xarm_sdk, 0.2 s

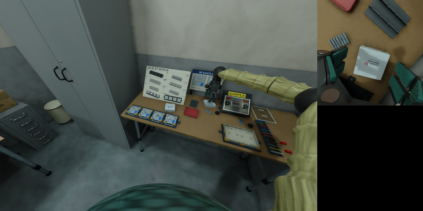R 880 -468 885, -1 1 -100, 100 -8 -1, 96. Base. Camera 135 -3 1436, 76 -2 -65, -2 -100 0
arm.set_servo_cartesian([879.9, -467.7, 885.2, -179.6, -0.5, 85.2])
arm.set_gripper_position(730)
base.move(0.0, 0.0, 0.0)

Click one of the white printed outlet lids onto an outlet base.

arm.set_servo_cartesian([887.9, -485.6, 860.4, -180.0, -0.1, 85.7])
